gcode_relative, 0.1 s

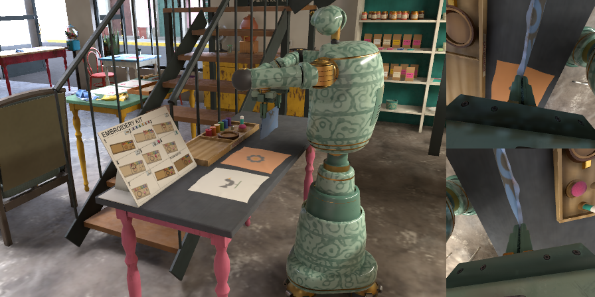R 351 -110 1011, 0 0 -100, 100 -1 0, 2. L 349 101 1010, 0 0 -100, -100 0 0, 2. Base. Camera -314 1827 1520, 43 -83 -35, -89 -45 -2

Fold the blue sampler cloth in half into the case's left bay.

T1 G91 G1 X0.0 Y0.0 Z0.0 A0.0 B0.0 C0.0 S0.0
T2 G91 G1 X0.0 Y0.0 Z0.0 A0.0 B0.0 C0.0 S0.0
M100 (base) 0.6 21.2 0.0
